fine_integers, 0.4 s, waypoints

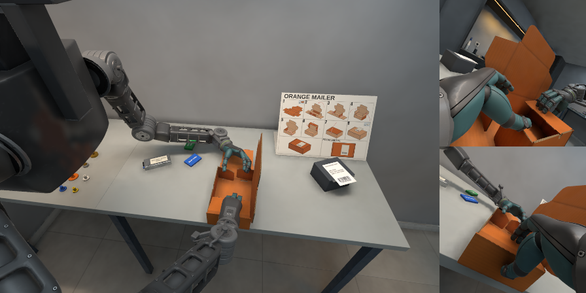R 481 8 917, 6 41 -91, 12 90 41, 59, tips 15 11 125, 21 86 126, 4 85 125, -12 85 122. L 487 204 932, -4 -96 -27, -93 14 -35, 71, tips 27 -8 125, 21 -94 126, 4 -95 125, -12 -95 121. Base. Camera 505 -424 1607, -9 75 -66, 99 10 -2
48095,772,91678,2037,30355,6537,5937,1521,1120,12472,2089,8567,12561,449,8547,12518,-1230,8466,12181,48710,20447,93248,11246,-17268,12720,7099,2662,-826,12536,2081,-9401,12584,404,-9450,12527,-1176,-9527,12141,0,0,0

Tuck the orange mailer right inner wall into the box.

49006,611,91189,2155,30771,4522,5895,1509,932,12469,2089,8339,12549,351,8384,12500,-1229,8496,12182,48355,20330,92648,11207,-17326,12757,7951,1502,29,12450,2076,-9395,12587,407,-9392,12528,-1276,-9502,12176,6,-4,-3
